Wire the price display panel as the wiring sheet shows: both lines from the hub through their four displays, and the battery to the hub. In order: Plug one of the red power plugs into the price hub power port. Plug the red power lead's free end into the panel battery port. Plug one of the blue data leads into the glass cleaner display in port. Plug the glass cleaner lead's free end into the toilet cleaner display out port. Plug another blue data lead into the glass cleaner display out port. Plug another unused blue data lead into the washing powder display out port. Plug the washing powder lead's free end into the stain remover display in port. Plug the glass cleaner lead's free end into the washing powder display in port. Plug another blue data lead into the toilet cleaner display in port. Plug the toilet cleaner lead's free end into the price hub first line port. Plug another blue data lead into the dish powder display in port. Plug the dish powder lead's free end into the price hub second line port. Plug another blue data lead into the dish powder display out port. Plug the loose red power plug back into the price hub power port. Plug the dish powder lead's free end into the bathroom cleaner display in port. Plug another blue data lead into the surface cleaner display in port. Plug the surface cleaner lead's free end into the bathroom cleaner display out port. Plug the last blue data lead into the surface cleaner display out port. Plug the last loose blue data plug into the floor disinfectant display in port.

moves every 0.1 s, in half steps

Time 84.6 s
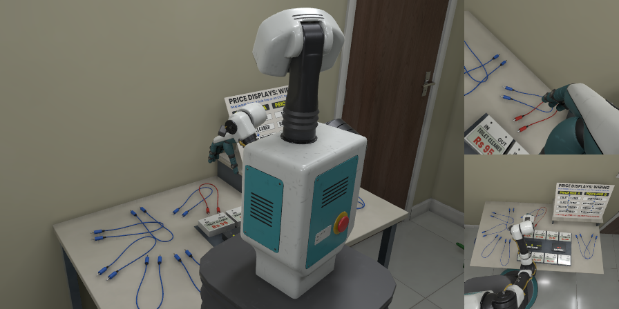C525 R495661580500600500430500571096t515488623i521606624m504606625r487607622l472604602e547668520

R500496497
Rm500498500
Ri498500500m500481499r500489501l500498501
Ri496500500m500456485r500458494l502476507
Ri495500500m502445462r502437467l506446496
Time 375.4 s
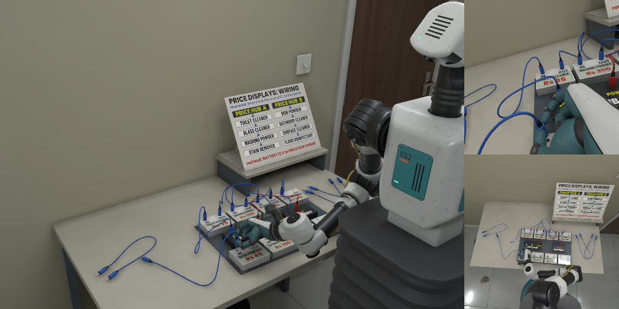C525 R505708537423562484479498598002t517535606i518558608m506545563r490543556l478542550e612662561

R500508497
R500506497
R500506497
hold
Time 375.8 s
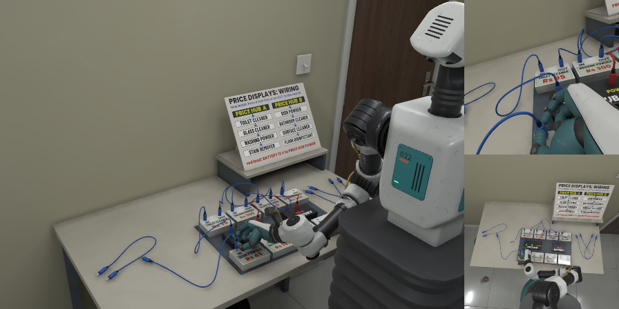C525 R505710537423562484479498598002t518535606i518558608m506545563r490543556l478542550e612662560

Ri501494497
Rt500506497i501493496
Rt501508496i502492495
Rt501509496i502491495
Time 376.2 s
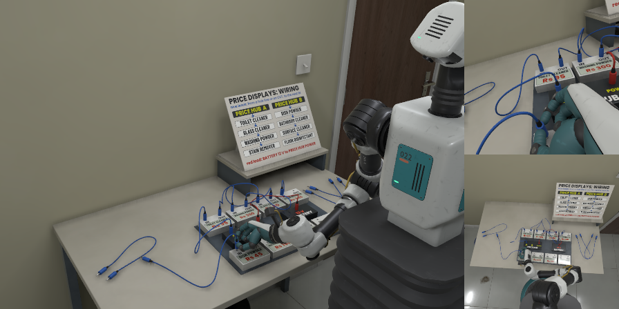C525 R505710537423562484479498598002t518535606i519558607m506545563r490543556l478542550e612662560

Rt502516492i503485491m500499501r500500501l501499501
Rt502518490i503483489
R500502497t502520488i504482487
R500506497t502522486i504480485m500501499r500500499l500501500
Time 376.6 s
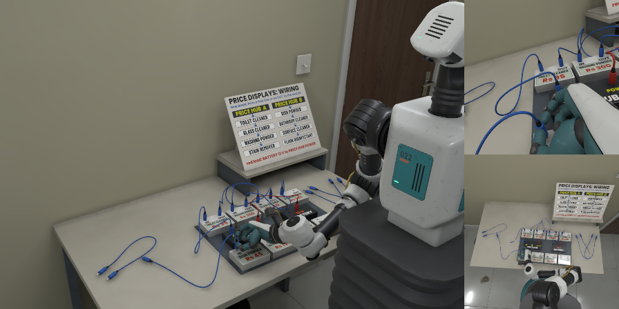C525 R506710537423562484479498598001t518535607i518558607m506544564r490543557l479541551e612662560

R500506497t503525483i505478482
Rt503526482i506477482
hold
hold
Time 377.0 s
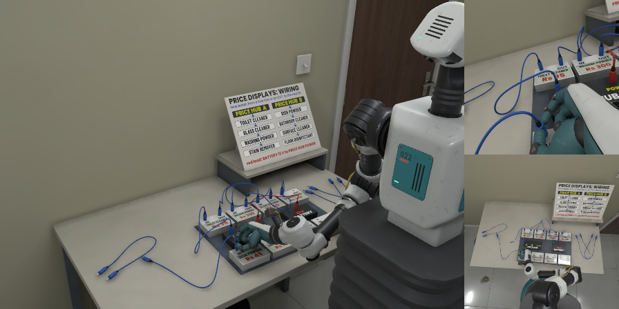C525 R506711537423562484479498598002t518535607i518557607m506545563r490543556l478542551e612662559

R498500499500502490500
R498500499502502481500
R500500497503500477500
R502500497502500478500
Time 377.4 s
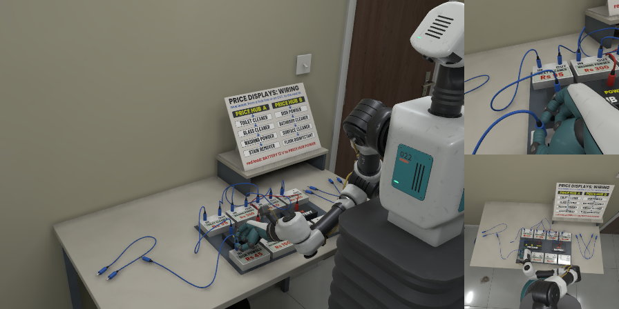C525 R506711537431571485479499598002t519535607i518557607m506545563r490543556l478542551e610663560

R504506498501500486500
R504510498
R504518498
R502524497
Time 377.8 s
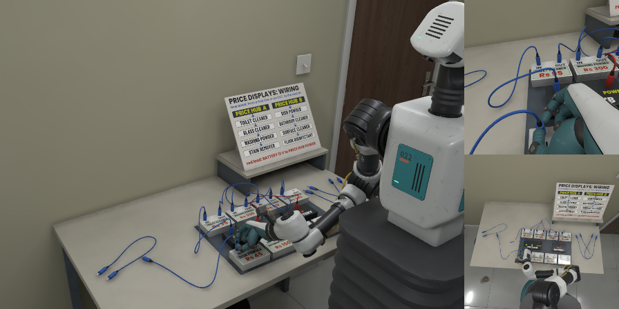C525 R506712537434574486479500598002t520535607i519557607m506545563r490543556l478542551e609663560

R502528497
R502526497
R502526497t501525481i505477484
hold
